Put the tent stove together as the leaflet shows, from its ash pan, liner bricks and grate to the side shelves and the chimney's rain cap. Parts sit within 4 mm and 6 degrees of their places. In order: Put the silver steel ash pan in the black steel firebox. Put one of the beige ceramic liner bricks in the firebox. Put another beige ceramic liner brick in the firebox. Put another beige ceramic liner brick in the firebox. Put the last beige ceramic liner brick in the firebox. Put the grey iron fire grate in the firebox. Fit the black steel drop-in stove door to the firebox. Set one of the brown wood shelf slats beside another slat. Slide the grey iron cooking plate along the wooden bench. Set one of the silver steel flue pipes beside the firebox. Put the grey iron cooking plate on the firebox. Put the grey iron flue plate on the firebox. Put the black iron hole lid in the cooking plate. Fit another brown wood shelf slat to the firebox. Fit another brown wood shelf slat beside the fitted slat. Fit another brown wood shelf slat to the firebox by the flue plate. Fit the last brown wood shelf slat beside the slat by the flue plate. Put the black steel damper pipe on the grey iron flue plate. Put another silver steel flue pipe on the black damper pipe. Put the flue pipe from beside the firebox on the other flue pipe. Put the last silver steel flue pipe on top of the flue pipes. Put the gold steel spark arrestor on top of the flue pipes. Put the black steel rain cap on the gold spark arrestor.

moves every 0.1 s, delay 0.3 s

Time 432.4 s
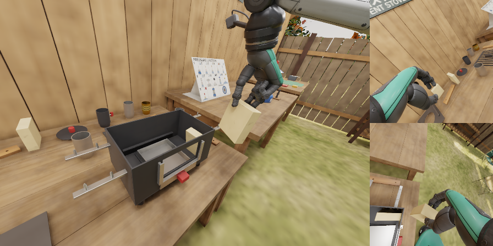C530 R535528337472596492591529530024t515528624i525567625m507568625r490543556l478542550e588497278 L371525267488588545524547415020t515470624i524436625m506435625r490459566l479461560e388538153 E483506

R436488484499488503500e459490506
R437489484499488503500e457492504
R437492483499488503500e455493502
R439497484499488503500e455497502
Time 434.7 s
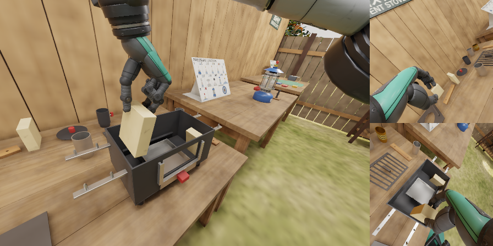C530 R473532320472593476568537563024t515528624i525567625m507567625r490543556l478542550e547492285 L371525267488588545524547415020t515470624i524436625m506435625r490459566l479461560e388539153 E483506

R498538498500501498500
R501539496e504509507
R501538495e503508506
R501532495e502507505
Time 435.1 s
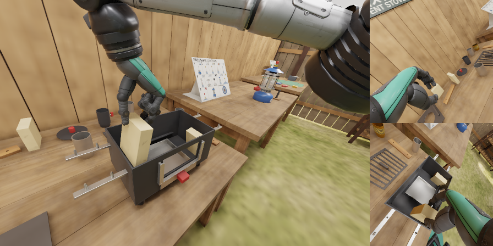C530 R471542320477594476570533563024t515528624i525567625m507567625r490543556l478542550e544495286 L371525267488588545524547415020t515470624i524436625m506435625r490459566l479461560e389539153 E483506

R501527496
R501524497
R501524498t505536484i496481493m498479490
R501521498
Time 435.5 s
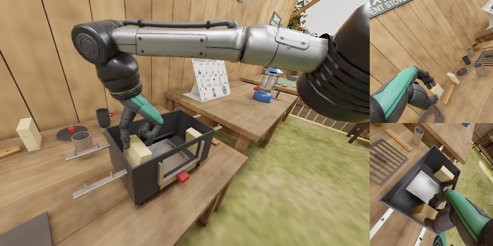C530 R471557318477595476571532562024t515528624i525567625m507567625r490543556l478542550e545499289 L371525267488588545524547415020t515470624i524436625m506435625r490459566l479461560e388539153 E483506

R501516498
R501512497
R501508497m501481491
R501504497
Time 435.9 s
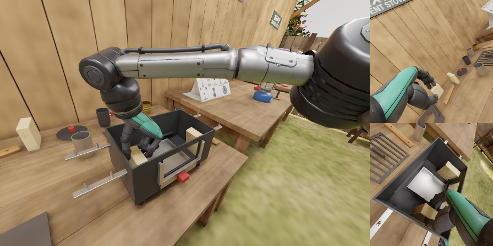C530 R471566318477595477571532563024t516528624i523567625m505567625r490543556l478542550e546502291 L371525267488588545524547415020t515470624i524436625m506435625r490459566l479461560e388539153 E483506

hold
R501500498
hold
E502501
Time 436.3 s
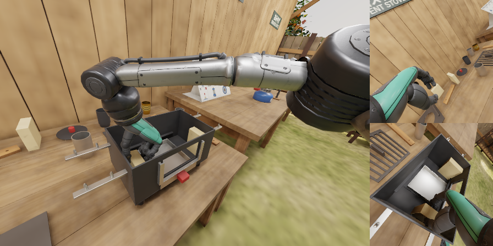C530 R471569318477595477571532563024t517528624i523567625m507567625r490543556l478542550e545503292 L371525267488588545524547415020t515470624i524436625m506435625r490459566l479461560e388539153 E483506

Rt502536484 E517504
E546510
E581517
E613524
E634528
E641530
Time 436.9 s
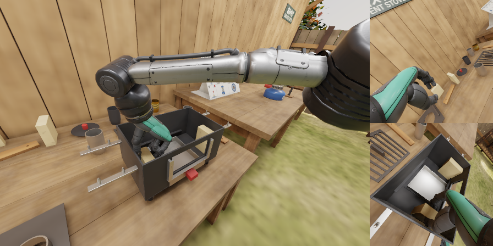C532 R479569320475595479576532556024t517528624i523567625m507567625r490543556l478542550e551503288 L375524278492588546516547413020t515470624i524436625m506435625r490459566l479461560e382538163 E488507

R500500498499500500500 E632528
E608523
E572515
hold
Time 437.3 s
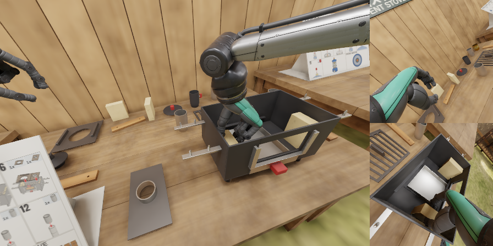C537 R525566318468595493594532514024t516528624i523567625m507567625r490543556l478542550e574500256 L414521329514588545474547416020t515470624i524436625m506435625r490459566l479461560e366535224 E519513

hold
hold
hold
hold
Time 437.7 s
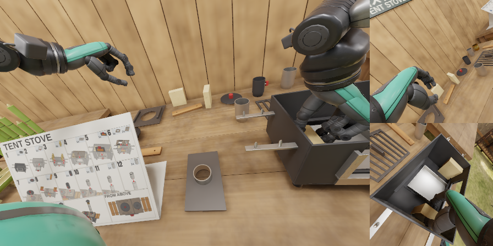C536 R551565306468595502594532487024t516528624i523567625m507567625r490543556l478542550e579499233 L447521349527588539451547427020t515470624i524436625m506435625r490459566l479461560e371534262 E537517

Rt501536485i499481494
R500499499500500500500
hold
hold
R500499500
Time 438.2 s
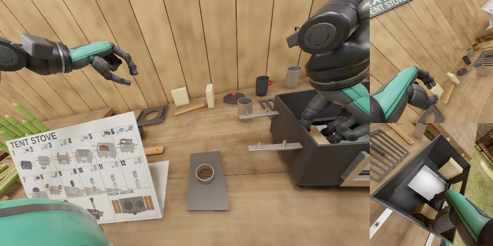C536 R551565306468595502594532486024t516527624i524567625m507567625r490543556l478542550e579499232 L448521350527588538450547427020t515470624i524436625m506435625r490459566l479461560e372534264 E537517

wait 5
R500500498t501523493i498489497m499488496
Rt500504499i500498499m500498499
Rt500499500i500501500m500501500
R499500498t500499500i500502500m500501500
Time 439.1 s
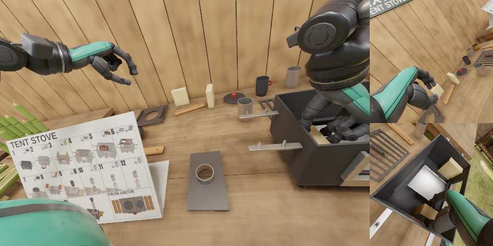C536 R551565306468595502594532486024t515527624i525566625m507567625r490543556l478542550e579499232 L448521350527588538450547427020t515470624i524436625m506435625r490459566l479461560e372534264 E537517

Rt499498500i500502500m500502500
Rt499497500i500502500m500502500
R498496499t498492500i499505500m500505500r500499502l500499502
R499492499m499504500r500497504l500499503
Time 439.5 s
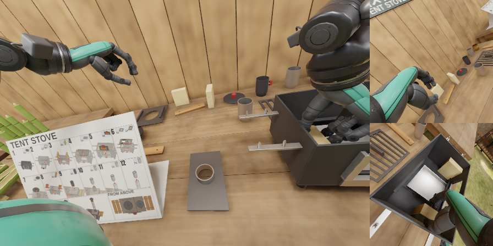C536 R551565305468595503593532486028t516526625i525569625m507569625r490543556l478542550e579499232 L448521350527588538450547427020t515470624i524436625m506435625r490459566l479461560e372534264 E537517

R498485500t497491500i499502500m499502500r500498507l501498506
R498479500i499499500m499499500l501499503
R500469500t498492500r500500504
R503461499t499491500l500500502
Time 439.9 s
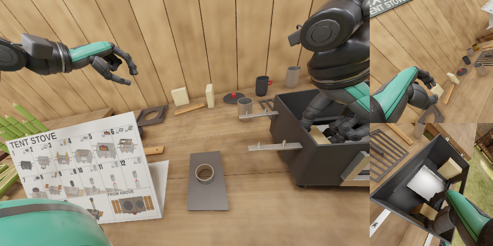C536 R552564305468595502593532485033t516525624i525573625m507573625r490542558l478541552e579499231 L448521350527588538450547427020t515470624i524436625m506435625r490459566l479461560e371534263 E537517

R507454498r500500502e494484493
R511453498t501500500r500500502e493483492
R510453498t501504500l500500502
R509457498500499500500
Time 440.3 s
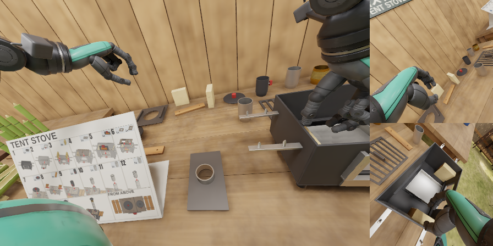C536 R552553305468595503593532486039t514518624i524572625m506572625r490540564l478540556e578496230 L448521350527588538450547427020t515470624i524436625m506435625r490459566l479461560e372535264 E537517

R513464492499495497500t501503500
R522472484499491493500
R534482474500486489500l501499501e516489469
R543491467500482487500e524493458
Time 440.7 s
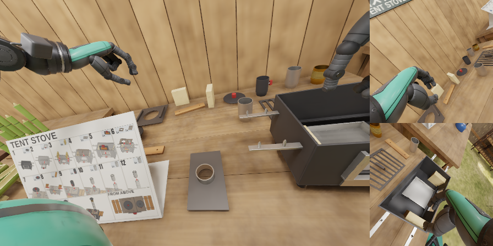C536 R556534304468595502594532486038t514520624i524572625m506572625r490540566l478540559e576490227 L448521350527588538450547427020t515470624i524436625m506435625r490459566l479461560e372534264 E537517

R547498463501480486500e529499450
R548503462501480486500e532508447
R547504462503479486500e536521445
R547504461504479486500e537535444
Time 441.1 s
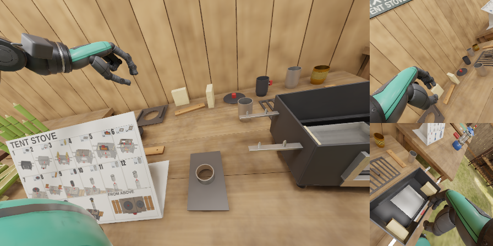C536 R570526295481598497598519504037t515521624i524572625m506572625r490540566l479539560e582486215 L448521350527588538450547427020t515470624i524436625m506435625r490459566l479461560e372535264 E537517

R548505461505480486500e535548442
R548506462506480487500e528556439
R548506461507480488500e517558433
R549505460508480488500e504557429
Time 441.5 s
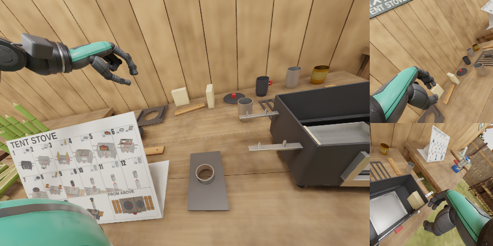C536 R590527279502600499594498533037t515521624i524572625m506572625r490540566l479539560e596494193 L448521350527588538450547427020t515470624i524436625m506435625r490459566l479461560e372535264 E537517

R549505460509481489500
R547505461509481490500
R543505465509482491500
R539504469509484492500
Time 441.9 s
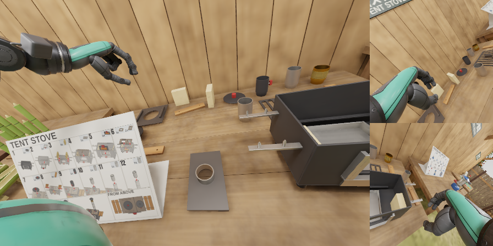C536 R611530264519597512579477557037t515521624i524572625m506572625r490540566l479539560e603517166 L448521350527588538450547427020t515470624i524436625m506435625r490459566l479461560e372535264 E537517

R533504474508487494500
R526503479507490496500e481521479
R515502488504494498500
hold
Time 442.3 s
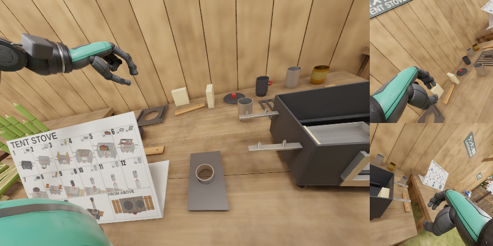C536 R629531250527592530559460570037t515521624i524572625m506572625r490540566l479539560e594534142 L448521350527588538450547427020t515470624i524436625m506435625r490459566l479461560e372535264 E537517

hold
R500499500
hold
hold
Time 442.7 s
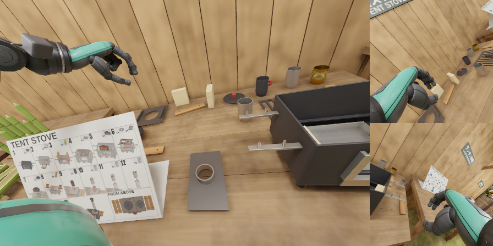C536 R636532244527588538550453573037t515521624i524572625m506572625r490540566l479539560e589539136 L448521350527588538450547427020t515470624i524436625m506435625r490459566l479461560e372535264 E537517

R499500500 B504495500
B511488500
B519478500
B525470500
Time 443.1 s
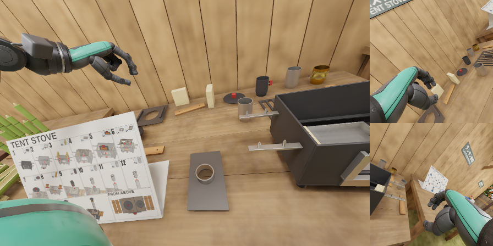C536 R636532244527588538550453573037t515521624i524572625m506572625r490540566l479539560e589539136 L448521350527588538450547427020t515470624i524436625m506435625r490459566l479461560e372535264 E537517

B532463500
B536458500
B540454500
B541453500
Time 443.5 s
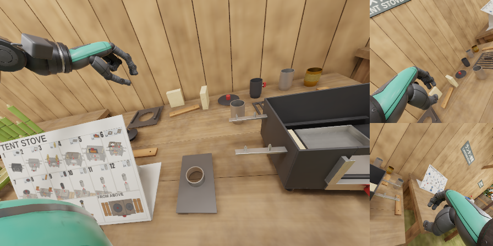C536 R636532244527588538550453573037t515521624i524572625m506572625r490540566l479539560e589539136 L448521350527588538450547427020t515470624i524436625m506435625r490459566l479461560e372535263 E537517

B541453500
B539455500
B535459500
B530465500
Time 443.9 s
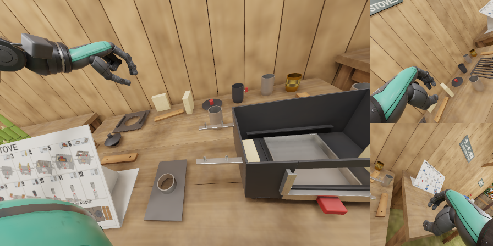C536 R636532244527588538550453573037t515521624i524572625m506572625r490540566l479539560e589539136 L448521350527588538450547427020t515470624i524436625m506435625r490459566l479461560e372535264 E537517

B524472500
B517481500
B509490500
hold
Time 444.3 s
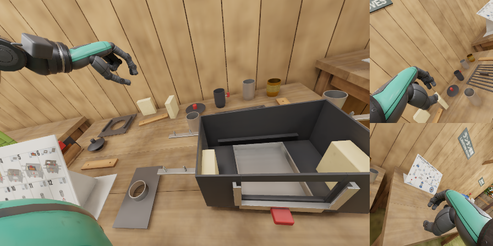C536 R636532244527589538550454573037t515521624i524572625m506572625r490540566l479539560e588539136 L448521350527588538450547427020t515470624i524436625m506435625r490459566l479461560e371534264 E537517

hold
hold
hold
hold
